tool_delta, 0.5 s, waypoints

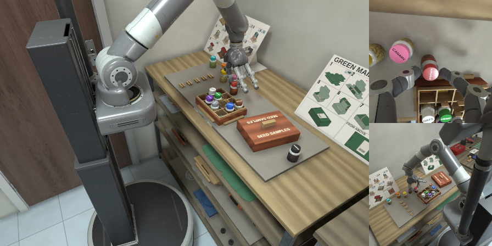R 231 696 1113, 5 99 -9, 48 -11 -87, 35, tips 0 -31 175, 30 124 157, 0 28 178, -30 122 159. Base. Camera 1633, -2 65 76, 100 3 0

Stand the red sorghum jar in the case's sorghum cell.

R499500502500500500478t500504500i500500500m500494499r500503497 B500500500
